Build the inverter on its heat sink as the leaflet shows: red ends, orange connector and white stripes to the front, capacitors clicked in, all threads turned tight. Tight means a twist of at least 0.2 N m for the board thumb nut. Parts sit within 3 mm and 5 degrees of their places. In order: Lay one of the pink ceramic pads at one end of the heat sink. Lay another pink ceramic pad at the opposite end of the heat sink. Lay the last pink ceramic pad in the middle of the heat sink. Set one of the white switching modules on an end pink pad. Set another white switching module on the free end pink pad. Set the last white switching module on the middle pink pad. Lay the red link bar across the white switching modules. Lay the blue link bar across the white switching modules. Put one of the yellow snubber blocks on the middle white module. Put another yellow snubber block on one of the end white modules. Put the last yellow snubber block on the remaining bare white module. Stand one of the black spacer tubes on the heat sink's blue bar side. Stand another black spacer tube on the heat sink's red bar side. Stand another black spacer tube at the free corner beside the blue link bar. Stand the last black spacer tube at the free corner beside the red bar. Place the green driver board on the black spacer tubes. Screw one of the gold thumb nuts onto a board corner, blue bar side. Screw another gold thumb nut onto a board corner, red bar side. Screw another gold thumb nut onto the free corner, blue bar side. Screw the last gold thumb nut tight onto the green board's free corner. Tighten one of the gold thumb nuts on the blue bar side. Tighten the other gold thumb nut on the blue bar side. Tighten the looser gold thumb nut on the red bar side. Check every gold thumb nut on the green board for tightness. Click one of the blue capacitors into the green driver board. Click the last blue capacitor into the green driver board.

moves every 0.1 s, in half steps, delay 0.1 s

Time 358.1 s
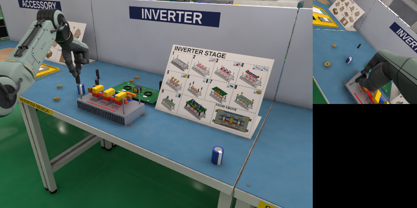C527 R416584488501600503523497597004t520538648i522569650m508554576r487551567e400559376

R501508502
R500508500
hold
hold
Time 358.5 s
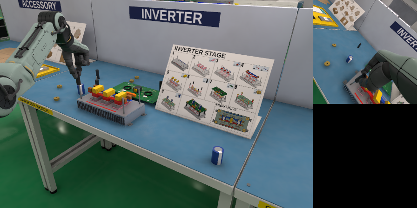C527 R416586488501600503523497597004t520538648i522569650m508554576r487551567e400559376

R500524500
R500552500
R500564500
R500564500
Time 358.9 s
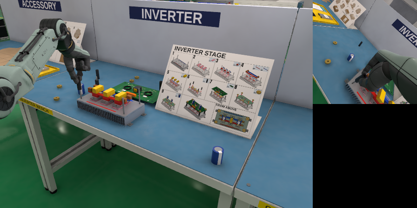C527 R416595488501600502523497597004t520538648i522569650m508554576r487551567e400559373

R499550498
R500534500
R500516500
hold
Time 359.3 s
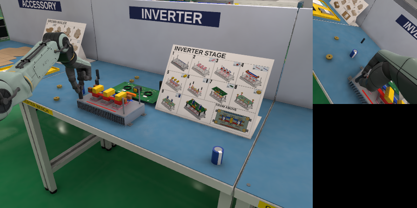C527 R416603488501600503523497597004t520538648i522569650m508554576r487551567e399559372

hold
hold
Rt501505499i500495498
Rt499500500i500499500
Rt500499500i500501500
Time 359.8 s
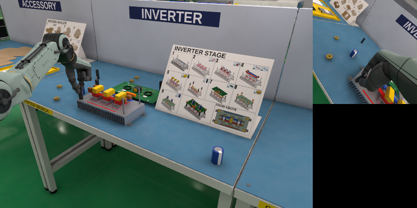C527 R416603488501600503523497597005t520537648i522570650m508554576r487551567e399559372

hold
Rt500499500i500501500
Ri500501500
R500498500t501499500
R502476499t501496500i500504500
R504448505t500493500i499510499m500499506r500498505
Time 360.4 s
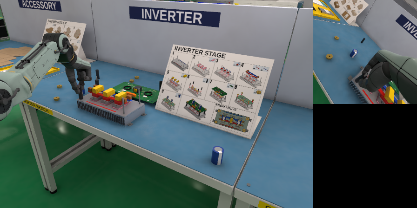C527 R416601488501600503523497597009t520535648i522572651m508554575r487551567e399559372

R523434527500502500500t499490500i498512499m500499505r500497508
R548436551498506501500i498510500m500499508r500498509
R567456570496508502500t500497500m500501505r500499506
R578478583496510502500m500502504r500500504
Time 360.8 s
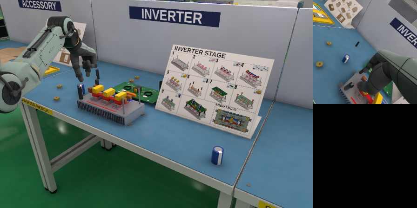C527 R425588497501600502526498596024t519526648i520585650m508553584r487548577e403557386

R582494588498510501500t500502500m500500503
R583504585500510500500m500500502
R574518576499508498500m500500502r500500501
R560530565499508498500m499500502
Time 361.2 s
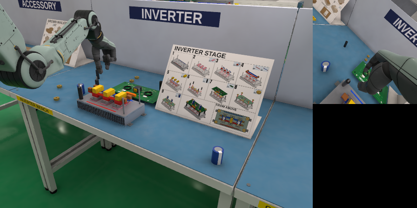C527 R443589516500600500533501594023t520527648i520585650m508554587r487548579e412549406

R542540543
R522542523502502499500m500499501
R508528507m500499501
R500510500m500499501
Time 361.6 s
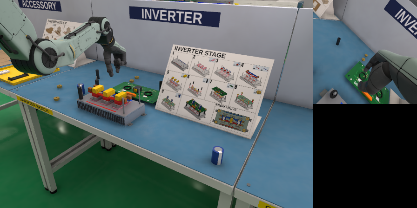C527 R449597522500600499535501594023t520527648i520585650m508553589r487548580e415545412

hold
hold
R500502500
B507500494
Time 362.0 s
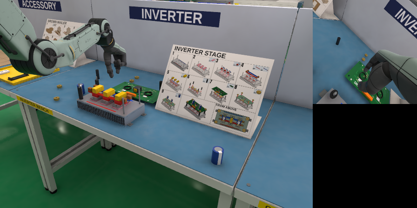C527 R449597522500600500535500594022t520527648i520585650m508552589r487548580e415545411

B519500484
B532499472
R507508505 B542499462
B548498458
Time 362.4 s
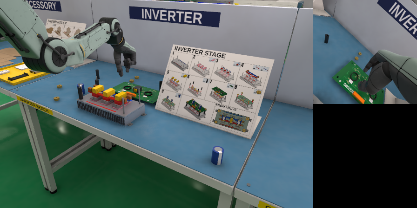C527 R469597527500600500542500591022t520527648i520585650m508552589r487548580e427546419

R504502500 B549498457
R501498497500502500500 B545498461
R498496497 B536499470
R496496498 B524499480
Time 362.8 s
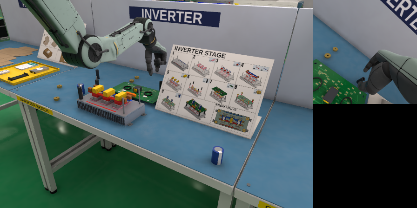C527 R503597532500600499553501584022t520527648i520585650m508552589r487548580e447545430

B511500491
R493496498
hold
hold
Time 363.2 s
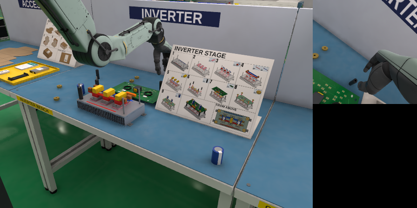C527 R506597533500600500555500584022t519527648i520585650m508552589r487548580e450545431

hold
hold
R501524502t500502500i500496499
R498546501t500504500i500494500
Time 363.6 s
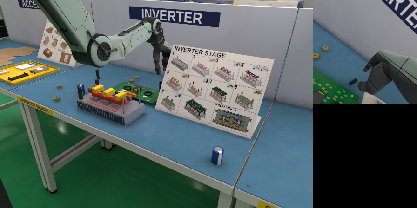C527 R507599533500600499555500584021t520528648i520585650m508552589r487548580e450545431

R498560501
R500562503t500504500i501495500
R501552502t500503500i501494500
R501536502t500503500i501494500
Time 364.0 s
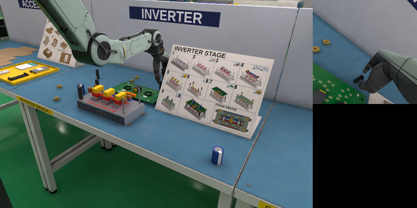C527 R506612533500600499555501584013t520533648i521578650m508552589r487548580e450545432

R500516500t500503500i500495500
Rt499504500i500494500
R499500498i500494500
Rt500504500i501494500
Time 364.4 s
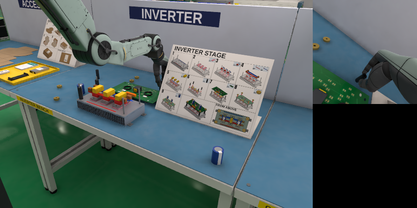C527 R506614533500600500555500584006t519536649i521571651m508552589r487548580e450545432

R500500500t501502500i501497499
Rt501506498i501494497m500500498r500500498
Rt501511497i501490496m500500496r500500496
Rt501511497
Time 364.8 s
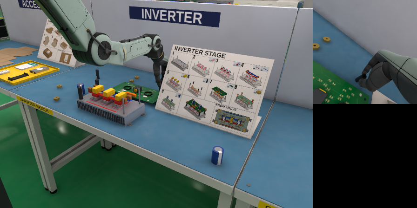C527 R506614533500600500555500584004t520537648i522569650m508552587r487548578e450545432

Rt501511497i502490497m500500496r500500496
Ri502489497m500500496r500500497
R500496500m500500496r500500497
R500474500m500500496r500501497
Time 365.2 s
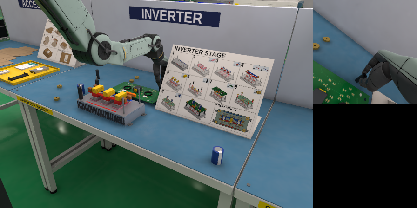C527 R506614533500600500555500584004t520538648i522569650m508553582r487548573e450545432

R500446500
R499418498500498500500m500500496r500501497
R496404491
R486412465498494501500m500501497r500501497
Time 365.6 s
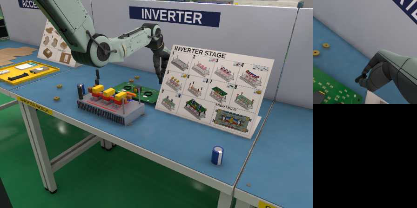C527 R506598533500600500554500584004t520538648i522569650m508553578r487550570e449546431

R476432438498488501500
R467458415500486500500
R460476400498484501500r500501499
R455486394500480503500
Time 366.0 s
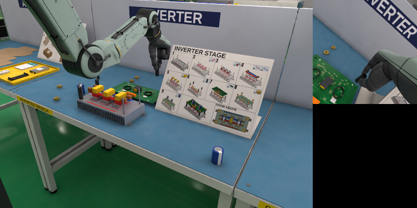C527 R499587515501600500545499589004t520538648i522569650m508554576r487551568e443553417

R455488394500480503500
R455488394497482502500
R457488395497482502500
R459490401498482501500
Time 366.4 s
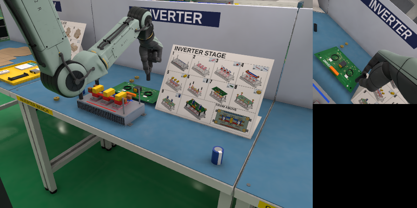C527 R489584492500600501532499595004t520538648i522569650m508554576r487551567e434558399

R464492412498484501500
R473500430497488502500
R481506452497492502500
R489506476497494500500
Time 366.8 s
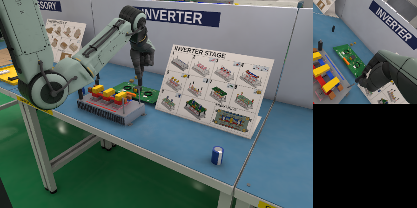C527 R483583477500600501523499597004t520538648i522569650m508554576r487551567e426560389

hold
R499502498498500501500
hold
hold
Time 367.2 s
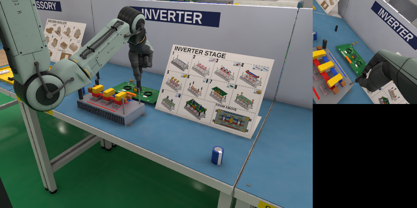C527 R482583476500600500522500597004t520538648i522569650m508554576r487551567e425560389

hold
R502500499504500499500
R500500497
R500500497504500499500
R500504500504500499500
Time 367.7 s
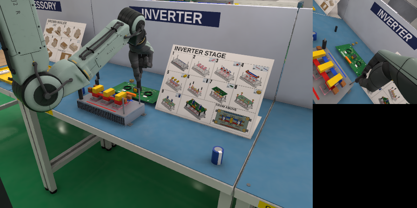C527 R482583475500600502522498597004t520538648i522569650m508554576r487551567e424560387

R500508500
R500508500
R500508500
R499508498
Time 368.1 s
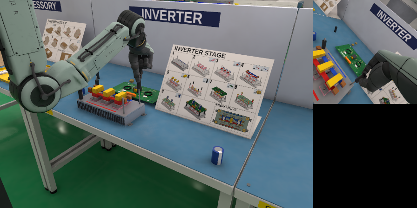C527 R482585475501600504522496597004t520538648i522569650m508554576r487551567e423560386

R499508498
R500504500
hold
hold
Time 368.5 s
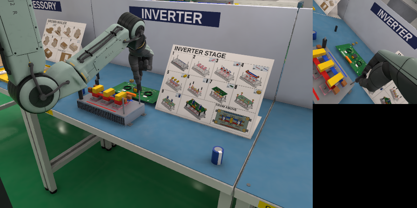C527 R482586475501600504522496597004t520538648i522569650m508554576r487551567e423560386

hold
R500524500
R500550500
R500564500498500501500
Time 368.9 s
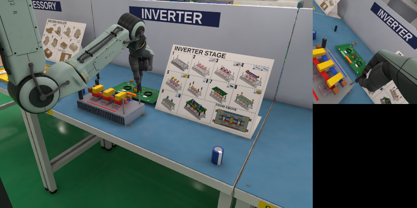C527 R482590475500600504522496597004t520538648i522569650m508554576r487551567e421560385

R500564500
R500552500
R499534498
R499516498
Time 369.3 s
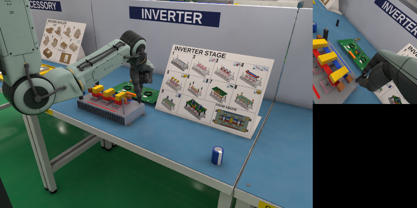C527 R482602476500600503522497597004t520538648i522569650m508554576r487551567e420560383

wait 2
Rt501505499i501494498
R500500500t500499500i500499500
Ri500501500
hold
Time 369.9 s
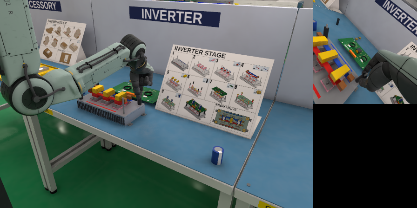C527 R482603475500600503522497597007t520537648i522571651m508554576r487551567e420560383

Rt500499500i500501500
hold
R500498500
R500476500t500496500i499504500
R500448503t500492500i499510499m500498504r500498505
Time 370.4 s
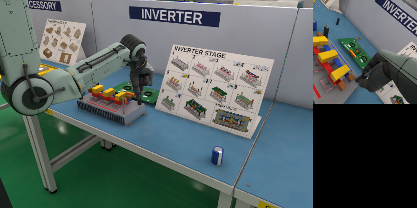C527 R482601475500600503522497597009t520535648i522572651m508554576r487551567e420560383

R491432524497502500500t500489500i498513499m500499509r500497508
R478430551497504500500t500493500m500499508r500498509
R467452580498506501500t500497500m500500503r500499507
R457480600498506501500t500501500m500500503
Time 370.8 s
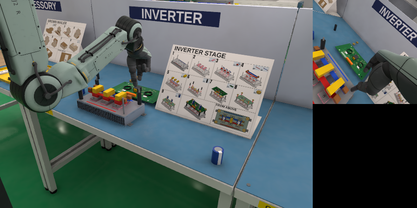C527 R478588486500600502525498597024t519525648i520585650m508552584r487548577e426560390

R452496606500506500500r500500502
R450500607501508502500m500500503
R451500609501508502500m500500503r500500501
R453500608500506500500
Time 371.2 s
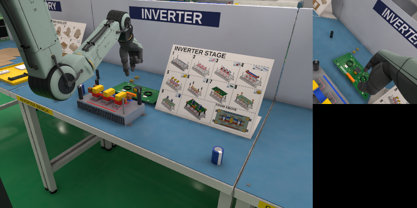C527 R467587510500600501531499595023t520527648i520586650m508552588r487548579e431558404

R453500608500506500500m500501502
R453500610503508500500
R453500608503508500500
R453502608500508500500
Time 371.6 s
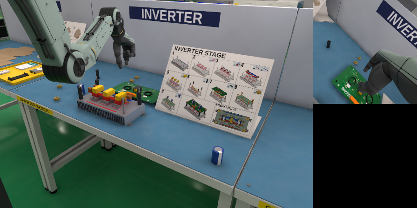C527 R457587534500600500536500593023t520527648i520586650m508552589r487548580e431553423

R453502608500508500500
R455504606501506502500
R461516589503506500500
R471532569
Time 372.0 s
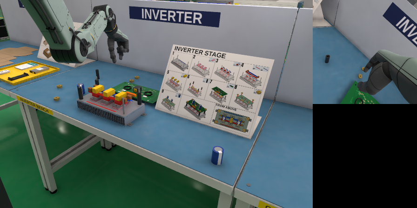C527 R447589556499600499541501591023t520527648i520586650m508552589r487548580e429543442

R483544540502502499500
R493544518
R499532506
hold
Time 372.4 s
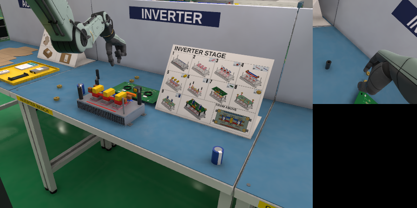C527 R444597562500600499542501591023t520527648i520586650m508552589r487548580e428540447

hold
hold
B500500501
B504500508
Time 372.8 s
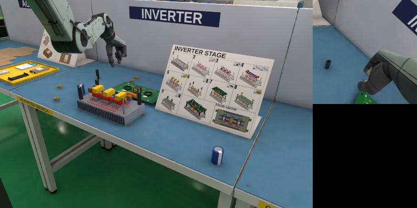C527 R444597562500600500542500591023t520527648i520586650m508552589r487548580e428540447

B510500521
R498502501 B517501535
B522501545
B524501547
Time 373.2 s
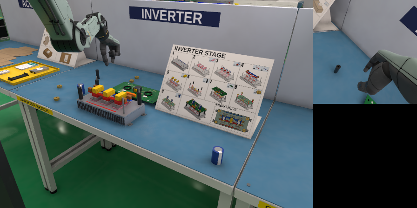C527 R429597569500600500533500595023t520527648i520586650m508552589r487548580e425540453

B523501543
R499498498 B518501536
B511500523
R501498497
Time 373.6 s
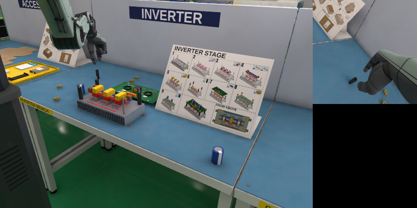C527 R413598577500600500522500597023t520527648i520586650m508552589r487548580e421540461

R503498497
hold
hold
hold
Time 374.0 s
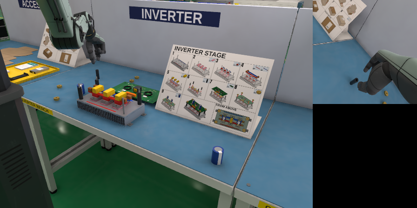C527 R413597576500600500522500597023t520527648i520586650m508552589r487548580e421540461

R500524504
R500546504t500503500i500496500
R501558502t500504500
R501558502i501496500
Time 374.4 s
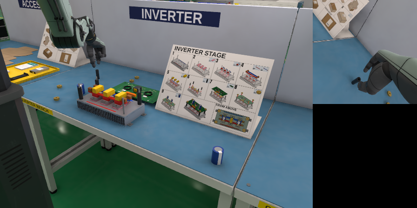C527 R413606577500600499522501598019t520529648i520583650m508552589r487548580e421539462

R500550500t500503500i501495500
R500534500t499503500
R499516498t500503500i500496500
R500504500t500503500i500496500
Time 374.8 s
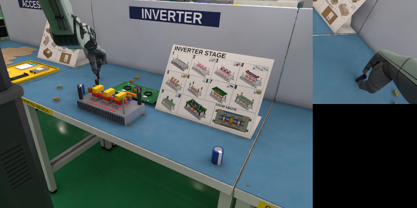C527 R413614577500600500522500598013t519533648i521578650m508553590r487548580e421538464

Rt500503500i500496500
Rt500503500i500496500
Rt500503500i500495500
Rt500503500i501495500
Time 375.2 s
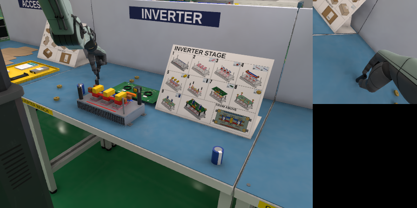C527 R413614577500600500522500598007t520536648i521573650m508553590r487548580e421538464

Rt500504500i501495500
Rt499500500i500499500
Rt500504499i500495498m500500499r500500499
Rt501509498i501491497m500499496r500500496
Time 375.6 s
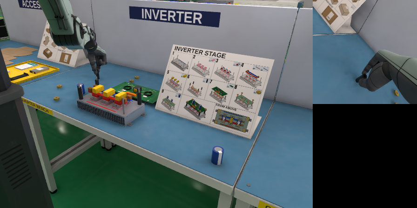C527 R413614577500600500522500598005t519537649i521570650m508553589r487548580e421538464

Rt502511497i502490497
Rt501511497m500500496r500500496
Rt501511497i502489497m500500496r500500497
R502498499m500500496r500500497
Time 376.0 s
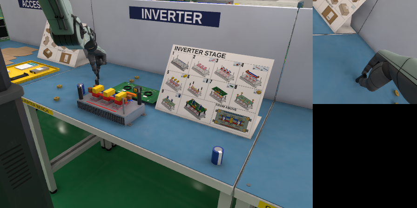C527 R413614577500600500522500598003t520539648i522570650m508552584r487548574e421538464

Rm500500496r500501497
hold
Rm500500496r500501497
hold
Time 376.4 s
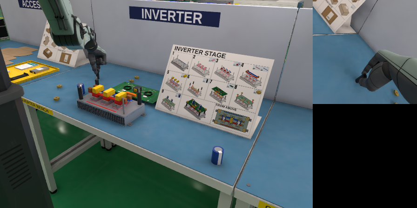C527 R413614577500600500522500598003t520539648i522569650m508552580r487549571e421538463

R503492497m500501497r500501497
R507476492500502500500
R520466477
R538466458500504500500m500501499r500502499
